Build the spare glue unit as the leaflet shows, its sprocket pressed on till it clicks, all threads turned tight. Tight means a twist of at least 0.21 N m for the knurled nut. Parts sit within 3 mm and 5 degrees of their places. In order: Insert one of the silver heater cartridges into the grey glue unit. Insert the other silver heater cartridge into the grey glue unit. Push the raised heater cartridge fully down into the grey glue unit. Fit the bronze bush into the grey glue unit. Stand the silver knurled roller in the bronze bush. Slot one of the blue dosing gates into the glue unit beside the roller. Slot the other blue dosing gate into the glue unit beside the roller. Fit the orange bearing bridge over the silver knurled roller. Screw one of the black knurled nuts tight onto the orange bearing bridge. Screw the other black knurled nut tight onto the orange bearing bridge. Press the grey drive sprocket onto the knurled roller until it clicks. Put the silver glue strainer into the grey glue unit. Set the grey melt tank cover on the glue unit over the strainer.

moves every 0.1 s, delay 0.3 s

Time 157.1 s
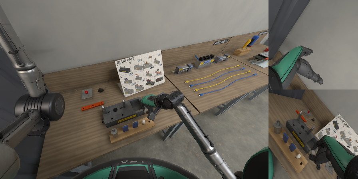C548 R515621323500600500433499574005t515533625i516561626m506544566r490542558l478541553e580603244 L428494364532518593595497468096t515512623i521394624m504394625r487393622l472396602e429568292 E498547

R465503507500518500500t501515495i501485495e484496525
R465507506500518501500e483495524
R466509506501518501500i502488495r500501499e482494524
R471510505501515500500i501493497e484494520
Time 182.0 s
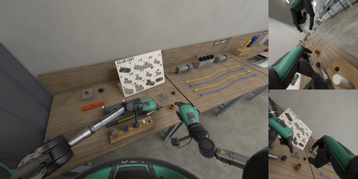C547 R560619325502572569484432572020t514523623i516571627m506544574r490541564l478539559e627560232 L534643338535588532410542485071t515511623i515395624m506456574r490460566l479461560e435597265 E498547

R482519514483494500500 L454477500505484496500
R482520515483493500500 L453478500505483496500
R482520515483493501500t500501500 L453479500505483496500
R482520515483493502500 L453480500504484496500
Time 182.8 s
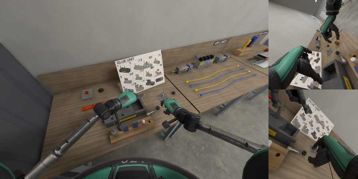C547 R544637336492596528468471590017t515524625i515569626m507544574r490540566l479539560e619573248 L497618338524579556428553456071t515511623i515395624m506456574r490460566l479461560e416599235 E498547

R484518514485493503500 L452480501504484496500
R487515511488494503500 L454480501503485496500
R490511508491496502500 L458482500503486496500
R493507505494498502500 L465485500503488496500
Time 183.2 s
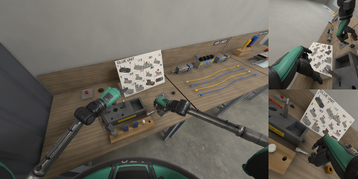C547 R537646341487599505459490591017t515525625i515569626m507544574r490540566l479539560e615574260 L479609338517575564442560445071t515511623i515395624m506456574r490460566l479461560e416599224 E498547

L474489500502491497500
Rt501501500 L483494501501494499500
L493497501
hold
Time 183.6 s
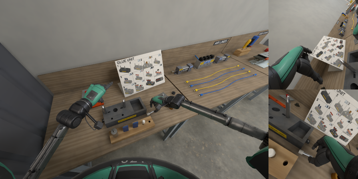C548 R533650343485599492454500589017t515525625i515569626m507544574r490540566l479539560e609575268 L462602338509571570456566439071t515511623i515395624m506456574r490460566l479461560e418598213 E498547

hold
hold
hold
hold
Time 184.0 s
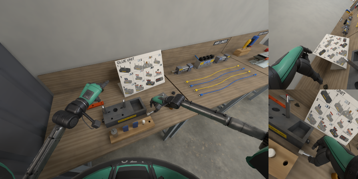C548 R533650343485599492454500589016t515525625i515569626m507544574r490540566l479539560e609575268 L459600338507570571459566438071t515511623i515395624m506456574r490460566l479461560e419598211 E498547

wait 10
R498504499500497500500
R496508498500495500500
R496511498500495500500
R497512498500497500500
R498512498
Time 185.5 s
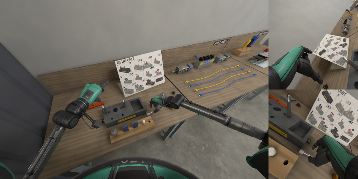C547 R533651343485599492452500587016t515525625i515569626m507544574r490540566l479539560e609576269 L459601338507571571459566438071t515511623i515395624m506456574r490460566l479461560e420598211 E498547

R499513498
R499513499
R499512500
R499507500500499500500
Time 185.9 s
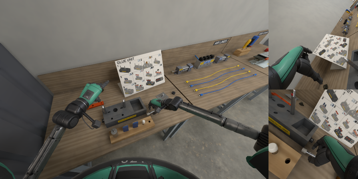C547 R532657342485599491448500586016t515525625i515569626m507544574r490540566l479539560e606578269 L459601338507571571459566438071t515511623i515395624m506456574r490460566l479461560e420598211 E498547

hold
hold
Rt500503500i500496500
Rt499505500i500494500
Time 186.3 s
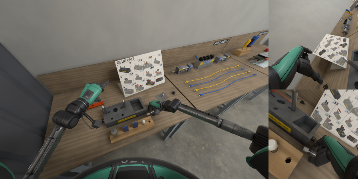C547 R531660342485598491448500585016t515525625i515569626m507544574r490540566l479539560e605579270 L459601338507571571459566438071t515511623i515395624m506456574r490460566l479461560e420598211 E498547

Ri500493500
Rt500505500i501492499
Rt500505500i501492499
Rt500505500i501493500
Rt500505500i500495500
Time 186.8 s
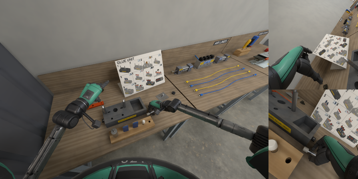C547 R531660342485599491448500585009t515530625i515564626m507544574r490540566l479539560e605579270 L459601338507571571459566438071t515511623i515395624m506456574r490460566l479461560e420598211 E498547

Rt500506500i500495500
Rt500503499i500497499
Rt501507498i501493498m500500499r500500499l500500499
Rt501512496i502489496m500500497r500500497l500500497 L500500500
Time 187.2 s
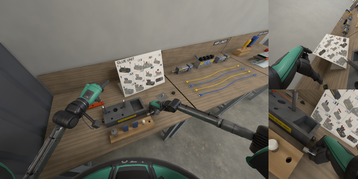C547 R531660342485599491448500585003t515533625i516558626m507544574r490540566l479539560e605579270 L459601338507570571459566438071t515511623i515395624m506456574r490460566l479461560e419598212 E498547

Rt501514495i502487495l501500497
Rt501513496m500500497r500500497
Rt501513496m500500497r500500497l501501497
Rm500500497
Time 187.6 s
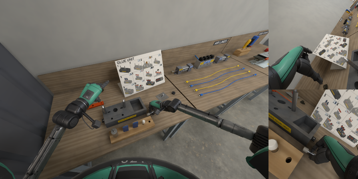C547 R531660342485599491448500585001t515534625i516556626m507544572r490540564l479539558e605579270 L459601338507571571459566438071t515511623i515395624m506456574r490460566l479461560e420598211 E498547

Rm500500497r500500497
Rm500500497r500500497l500500498
hold
Rm500500497r500501497l500500498
hold
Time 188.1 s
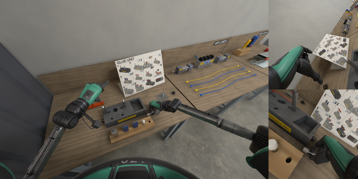C547 R531660342485598491448500585001t515534625i516556626m507544568r490540560l479540555e605579270 L459601338507571571459566438071t515511623i515395624m506456574r490460566l479461560e420598211 E498547

hold
Rm500501498r499501499l500501499
hold
hold
Rr500501499l500501499
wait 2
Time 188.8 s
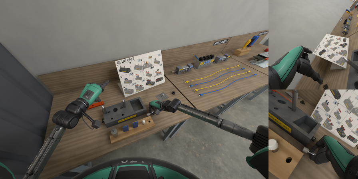C547 R531660342485598491448500585002t515534625i516556626m507545563r490542556l478541552e605579270 L459601338507571571459566438071t515511623i515395624m506456574r490460566l479461560e420598211 E498547

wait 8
R500497500
R500494500
R500491501
R500490501t501510497i501491497e504494502
R500488500t501507498i501494498m500500501r500500501l500500501
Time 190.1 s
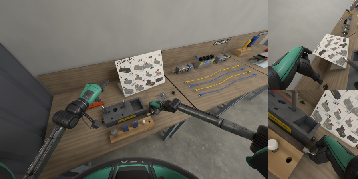C547 R531660342485599491448500585002t515534625i516556626m507545563r490543556l478542551e605579270 L459601338507571571459566438071t515511623i515395624m506456574r490460566l479461560e420598211 E498547

R500485500m500499502r500500502l501499502
R500477500r500500503
R500469500m500499502l501499502
R500466500
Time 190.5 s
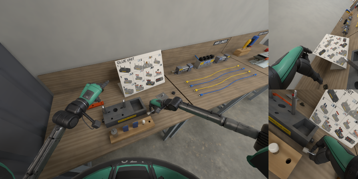C547 R531654342485599491448500585002t515534625i516557626m507545564r490542557l478541552e608576270 L459601338507571571459566438071t515511623i515395624m506456574r490460566l479461560e419598211 E498547

R500467500
R500473500t501508498i501492498r500499500
R500481501t501509498i501490497r500500499l500500499
R500491500t502510497i502489496m500501499l500501499
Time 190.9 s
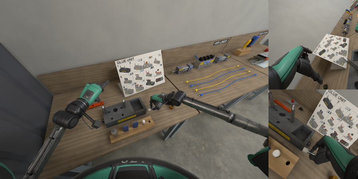C547 R531642342485599491448500585001t515534624i516557626m507544566r490542559l479541554e611572270 L459601338507571571459566438071t515511623i515395624m506456574r490460566l479461560e419598211 E498547

R500497500t502511497i502488496m500501498r500501498l500501498
Rt502513496i502487495
Rm500500498r499501498
hold
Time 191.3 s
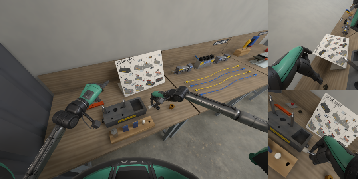C547 R531635342485599491448500585001t515534625i516556626m507544565r490542558l478541553e613569270 L459601338507571571459566438071t515511623i515395624m506456574r490460566l479461560e420598211 E498547

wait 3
B501497500
B505486499
B510472498
B512465497
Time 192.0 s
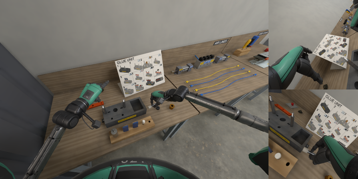C547 R531635342485599491448500585001t515534625i516556626m507545563r489543556l478541551e613569270 L459601338507571571459566438071t515511623i515395624m506456574r490460566l479461560e420598211 E498547

Rt501510497i501491497l500500499 B511468498
Rt501507498i501494498l501500500 B507481499
Rm500500502r500499501l501500501
Rr500499502l501499502
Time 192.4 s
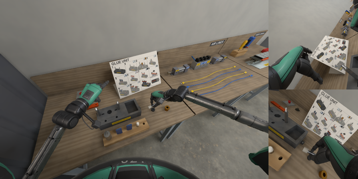C548 R531635342485599491448500585001t515534625i516556626m507545563r489543556l478541551e611569269 L459601338507571571459566438071t515511623i515395624m506456574r490460566l479461560e418598210 E498547

Rm500499503r500499503
hold
hold
hold
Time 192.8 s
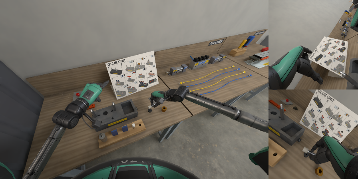C547 R532635342486599491447500585002t515534625i516557626m507544565r490542558l478541553e615569271 L459601339507570571459567438071t515511623i515395624m506456574r490460566l479461560e422598212 E498547

hold
hold
hold
hold
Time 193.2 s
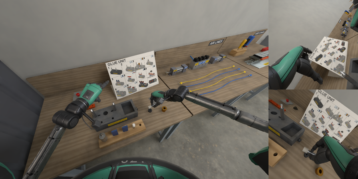C548 R531636342485598491448500585001t515534625i516557626m507544566r490542559l479540553e611569269 L458601338506571570459566437071t515511623i515395624m506456574r490460566l479461560e418598211 E498547

hold
hold
hold
hold
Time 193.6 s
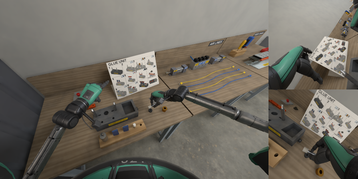C547 R531635342485599491448500585001t515534625i516557626m507544566r490542559l479540553e613569270 L459601338507570571459566438071t515511623i515395624m506456574r490460566l479461560e420598211 E498547

hold
hold
hold
hold
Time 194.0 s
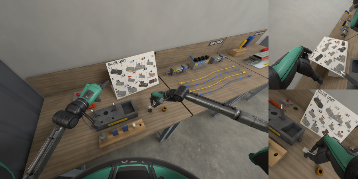C548 R531635342485598491448500585001t515534625i516557626m507544566r490542559l479540553e613569270 L459601338507571571459566437071t515511623i515395624m506456574r490460566l479461560e419598211 E498547

hold
hold
hold
hold
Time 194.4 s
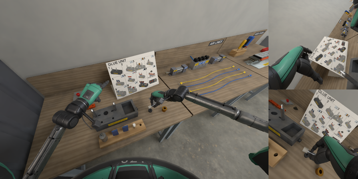C548 R531635342485599491448500585001t515534625i516557626m507544566r490542559l479540553e613569270 L459601338507571571459566438071t515511623i515395624m506456574r490460566l479461560e419598211 E498547

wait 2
R495492500499501503500
R489484500498502505500
R483475500496502508500
R477469500495502511500
R474465500494503512500
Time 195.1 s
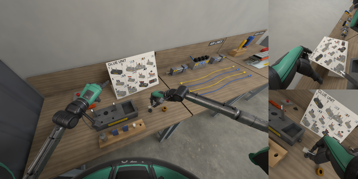C548 R530634342484598490448500585001t515534625i516557626m507544566r490542559l479540553e613569270 L459601338507571571459566437071t515511623i515395624m506456574r490460566l479461560e419598211 E498547

R473462500494504513500
R472461500494504513500
R473462500493503513500
R475466500493503512500
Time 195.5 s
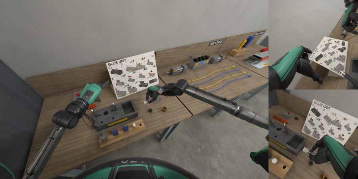C547 R521622341469594484451499587001t515534625i516557626m507544566r490542559l479540553e612569272 L459601338507571571459566438071t515511623i515395624m506456574r490460566l479461560e420598211 E498547

R478471500495502510500
R483478500496502508500
R489485500497501505500
R495492500499501503500
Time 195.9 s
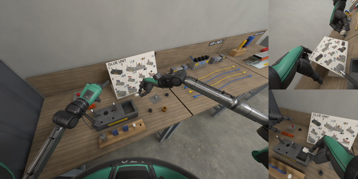C547 R509605341452585477456499590001t515534625i516557626m507544566r490542559l479540553e609569276 L459601338507571571459566438071t515511623i515395624m506456574r490460566l479461560e420598211 E498547

R499497500
R500500500500500500500
hold
hold
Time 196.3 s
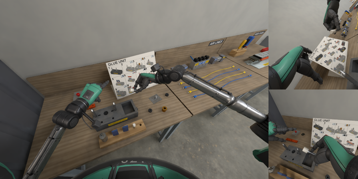C548 R503598340444579475458500591001t515534625i516557626m507544566r490542559l479540553e607570278 L459601338507571571459566437071t515511623i515395624m506456574r490460566l479461560e420598211 E498547

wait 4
R501499500
hold
hold
hold
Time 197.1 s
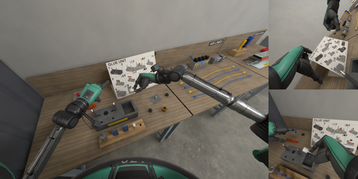C547 R503598341444579475458500591001t515534625i516557626m507544566r490542559l479540553e607570278 L459601338507571571459566438071t515511623i515395624m506456574r490460566l479461560e419598211 E498547

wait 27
L502491506500503501500t500496502i500506502
Rt500506499i501492498l500500501 L504482513500507502500t500490502i500512502
L507473520501511503500t500486501i500515501
L509466525501514504500i500511500
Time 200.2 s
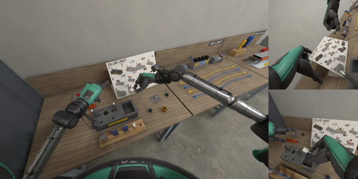C547 R503598341444579475458500591001t515534625i516557626m507544566r490542559l479540553e607570278 L459600339507571570458566438071t515511623i515395624m506456574r490460566l479461560e419598211 E498547

L510460528501516505500i500509500
L510458529501517505500i500511500e464463560
Rt502507498 L510459529501517505500t500507500i500511500e475462557
L510460528501517504500t500513498i500510499e486466552
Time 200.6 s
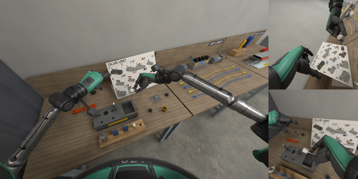C547 R503598341445579475458500591002t514533625i516556626m507544566r490542559l478540554e607570278 L462588348515570569445564447050t515498624i515411626m506456574r490460566l479461560e406594228 E498547

L511463525502517504500t500507500i500503500e498475546
L512467521503517504500t500484500i501511499m500500499r500500498l500499499
L514474516504517504500t500500499i500502500m500501500r500500499l500499500
L516479512504518504500t500497499i500504500m500501500
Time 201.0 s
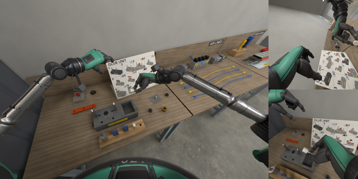C548 R503598341445579475458500591002t515533625i516556626m507544566r490542559l478540554e607570277 L467570360527571565429560463050t515505625i515423625m506456574r490460566l479461560e394579252 E498547

L517485507505518504500t500499498m500500501r500500501l500500501
L518490503506517503500t500491499
L518495499506517503500t500489500
L518499496506517503500t500488500
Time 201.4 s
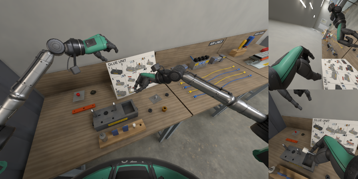C548 R503598341445579475458500591002t515533625i516556626m507544566r490542559l478540554e607570277 L473560367538570560418556487043t515500625i516428625m506457574r490460565l479460559e399573268 E498547

L517502493507517502500t500487500
L516505491508516502500t500494500i500504500
L513510488508516502500t502477496i503525493m500500497r500499498l500500498
L509514484508516502500t500499500i499500500m500500499r500499500l500501500
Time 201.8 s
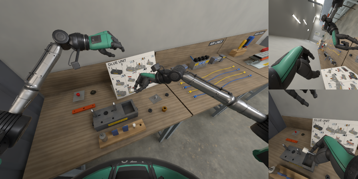C548 R503598341444579475458500591002t515533625i516556626m507544566r490542559l478540554e607570277 L483558366552566555416552517027t515484624i516428625m506457575r490460566l479461560e408573277 E498547

L506518480509516502500t500495499i500500499
L503523477510515502500t499507501i498485503m500500501r500500501l500500501
L500527473510515501500i499493501m500500501
L498531469510515501500
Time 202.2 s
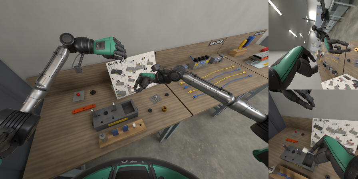C548 R503598341444579475458500591002t515533625i516556626m507544566r490542559l478540554e607570277 L487563360561562550421546539010t516473623i516439624m506457573r490459565l479461559e411575278 E498547

L497533467511515501500
L495533468511515500500
L495531470510514500500
L496528473509512501500e493506484
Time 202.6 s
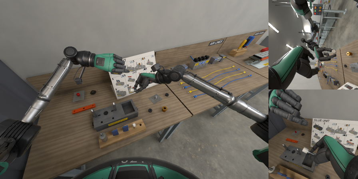C548 R503598341444579475458500591002t515533625i516556626m507544566r490542559l478540554e607570277 L488575348570555545431536563020t515478624i515429625m506457574r490459566l478461560e411580272 E498547

L498522479507510501500e494503489
L498515486504507500500
L499507493502503500500
hold
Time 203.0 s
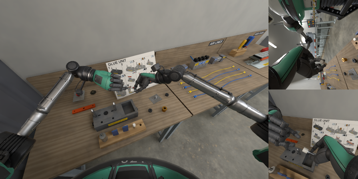C547 R503598341444579475458500591002t515533625i516556626m507544566r490542559l478540554e607570278 L487589334578549538446524580020t515478624i515429625m506457574r490459566l478461560e408586263 E498547

L500500500
hold
hold
hold
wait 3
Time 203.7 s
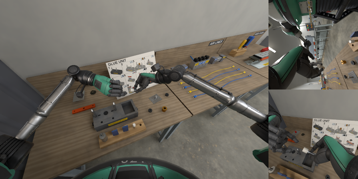C548 R503598341444579475458500591002t515533625i516556626m507544566r490542559l478540554e607570277 L487591332579548537448522582020t515478624i515429625m506457574r490459566l478461560e407586262 E498547

L501499500
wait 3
L503502504500500499500
L507505508501500498500
L511507508
L512507507
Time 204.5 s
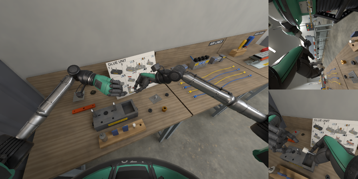C548 R503598341444579475458500591002t515533625i516556626m507544566r490542559l478540554e607570277 L487590332579548537448522582020t515478624i515429625m506457574r490459566l478461560e407586262 E498547

L512506506
L511505504
L506504502
hold
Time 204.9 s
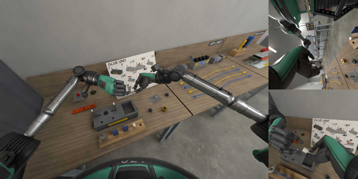C548 R503598341444579475458500591002t515533625i516556626m507544566r490542559l478540554e607570277 L491593336580547538448523583020t515478624i515429625m506457574r490459566l478461560e411587264 E498547

L500500500
Lt500498500i500502500
Lt500496500i500505500
hold
Lt500496500i500505500
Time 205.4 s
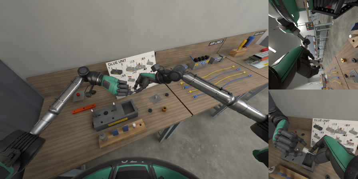C548 R503598341444579475458500591002t515533625i516556626m507544566r490542559l478540554e607570277 L494595337580547538448522582020t515478624i515429625m506457574r490459566l478461560e414588266 E498547

Li500505500
Lt500497500i500505500
Lt500497500i500505500
Li500505500
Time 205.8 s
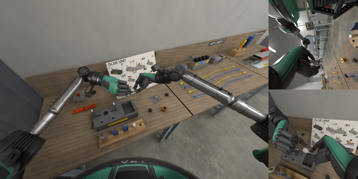C548 R503598341444579475458500591002t515533625i516556626m507544566r490542559l478540554e607570277 L494595337580547538448522582012t515473624i515435625m506457574r490459566l478461560e414588266 E498547

Lt500497501i500501500
Lt500497501i500499500
Lt500496500
Lt500494500
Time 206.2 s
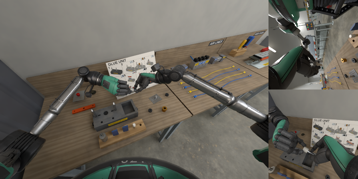C548 R503598341444579475458500591002t516533625i516556626m507544566r490542559l478540554e607570277 L494595337580547538448522582008t516471624i515439626m506457574r490459566l478461560e414588266 E498547

Lt500494500
Lt499499500i500502500
Lt500496498i501507498m500500499r500500499l501500499
Lt501493497i502512497m500500497r500500497l501500497
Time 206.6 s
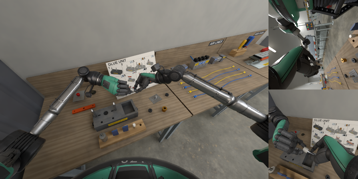C548 R503598341444579475458500591002t515533625i516556626m507544566r490542559l478540554e607570277 L494595337580547538448522582004t516466625i515437626m506457574r490459566l478461560e414588266 E498547

Lt501490496i502512496
Lt501492498i501508498m500500497r500500497
Rt500507498i501492497 Lt500494498i500505498m500500497r500500497l500500497
Rt501509498i502490497l501500499 Lm500500497
